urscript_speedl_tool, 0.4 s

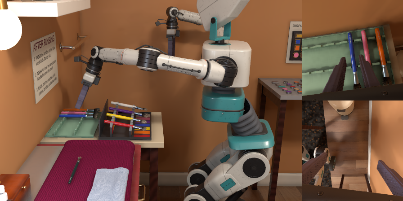R 122 366 2138, 0 100 0, 17 0 99, 128. L -327 500 1610, -39 92 0, 0 0 100, 33. Base. Camera 580, 0 28 96, 100 -1 0

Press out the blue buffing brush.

speedl(in_tool([0.000, 0.000, 0.000, 0.00, 0.00, 0.00]), a=5) # right
rq_move(0) # right
speedl(in_tool([-0.014, 0.001, 0.083, 0.01, 0.00, -0.02]), a=5) # left
rq_move(190) # left
set_base([0.000, 0.000, 0.000])
